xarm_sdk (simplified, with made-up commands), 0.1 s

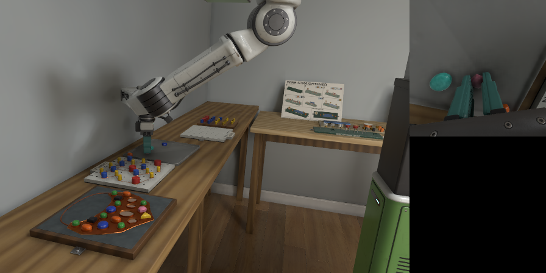R 793 -237 21, 0 0 -100, -36 93 0, 18. Base. Camera 279 904 431, 22 -94 -27, -97 -25 5
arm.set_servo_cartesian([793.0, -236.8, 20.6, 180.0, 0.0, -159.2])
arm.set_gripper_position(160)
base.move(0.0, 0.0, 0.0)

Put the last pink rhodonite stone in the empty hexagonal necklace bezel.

arm.set_servo_cartesian([791.9, -233.5, 36.8, 180.0, 0.0, -159.1])
arm.set_gripper_position(0)
